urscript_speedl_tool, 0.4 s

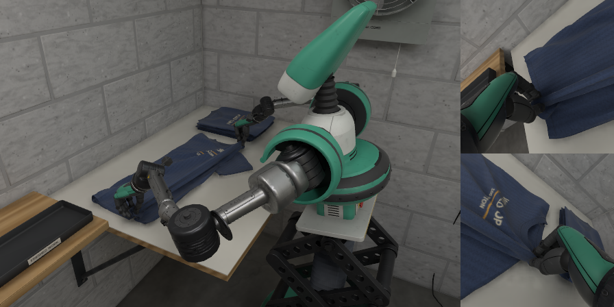R 57 716 1456, -3 100 0, -81 -3 58, 0, tips 15 38 125, 21 49 125, 3 50 127, -13 47 121, -27 49 110. L -307 728 969, 0 100 4, 88 2 -47, 0, tips 17 -40 124, 21 -55 126, 5 -53 125, -13 -47 122, -28 -49 109. Base. Camera 1563, 1 47 88, 100 -1 0

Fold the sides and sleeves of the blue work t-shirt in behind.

speedl(in_tool([-0.003, -0.011, -0.025, 0.00, 0.00, 0.00]), a=5) # right
rq_move(255) # right
set_thumb([0.000, 0.000, 0.000]) # right
set_index([0.000, 0.000, 0.000]) # right
set_middle([0.000, 0.000, 0.000]) # right
set_ring([0.000, 0.000, 0.000]) # right
set_little([0.000, 0.000, 0.000]) # right
speedl(in_tool([0.001, 0.000, 0.000, 0.00, 0.00, 0.00]), a=5) # left
rq_move(255) # left
set_thumb([0.000, 0.000, 0.000]) # left
set_index([0.000, 0.000, 0.000]) # left
set_middle([0.000, 0.000, 0.000]) # left
set_ring([0.000, 0.000, 0.000]) # left
set_little([0.000, 0.000, 0.000]) # left
set_base([0.000, 0.000, 0.000])
